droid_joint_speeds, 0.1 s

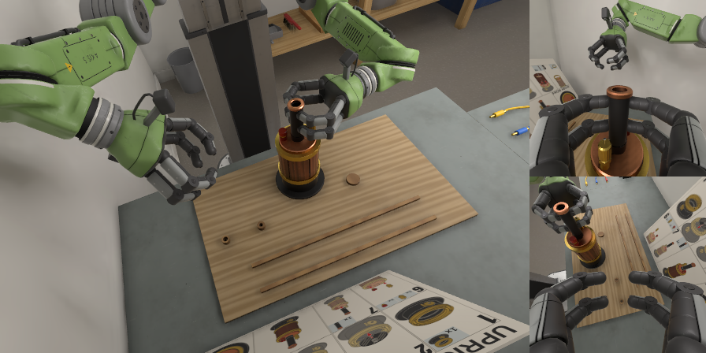R joints 17 3 77 32 95 -141 65, 572 -186 257, 13 60 -79, 98 -21 0, 27, tips 19 -21 130, 18 22 131, -18 21 130, -18 -21 130. L joints 6 -23 65 44 122 -104 29, 496 -13 219, 17 -99 -2, -99 -17 1, 19, tips 18 19 129, 18 -16 129, -18 -16 129, -18 18 130. Torso joints 804. Base. Camera 880 -155 620, -58 10 -81, 35 93 -13

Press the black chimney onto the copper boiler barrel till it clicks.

[0.00, 0.00, 0.00, 0.00, 0.00, 0.00, 0.00, 0.79, 0.000, 0.000, 0.000, 0.000, 0.000, 0.000, 0.000, 0.000, 0.000, 0.000, 0.000, 0.000, -0.01, 0.00, -0.01, 0.00, -0.01, 0.01, -0.01, 0.96, -0.001, 0.106, 0.069, 0.000, -0.164, 0.122, 0.000, -0.175, 0.116, 0.000, 0.178, 0.133, 0.001, 0.000, 0.000, 0.00]
